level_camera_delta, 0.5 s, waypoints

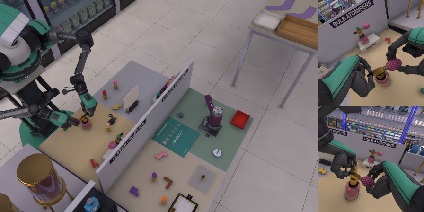R -432 1290 914, 56 81 19, 75 -39 -53, 22, tips 11 27 124, 24 65 125, 4 62 126, -10 43 56, -22 42 51. L -375 1308 978, -14 97 -18, -79 0 61, 0, tips 16 -36 105, 19 -56 108, 7 -45 62, -10 -43 56, -22 -41 51. Base. Camera 1397, 3 78 63, 100 -3 0

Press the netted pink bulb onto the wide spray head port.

R500500499500500500504t501498500i501502500m502502500r500499500l501499501 L501500502500504499502t501502500i500499500m500500500r500501499l501500500 B500500500
